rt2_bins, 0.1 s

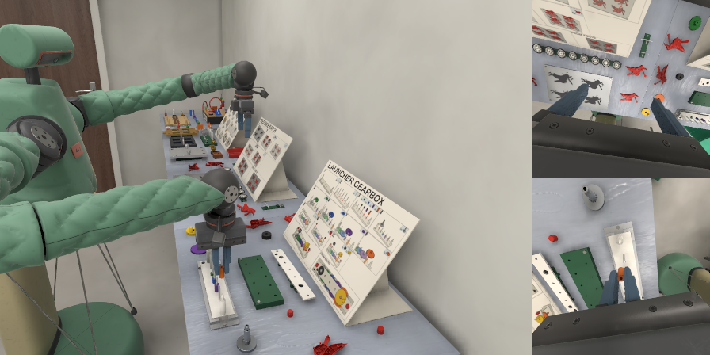R 549 -584 108, 0 0 -100, -100 -3 0, 11. L 728 -23 301, 0 0 -100, 0 -100 0, 110. Base. Camera 451 -1259 613, 27 89 -37, 96 -28 3

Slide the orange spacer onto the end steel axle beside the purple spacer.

0 128 127 128 128 128 128 255 128 128 128 128 128 128 0 128 128 128
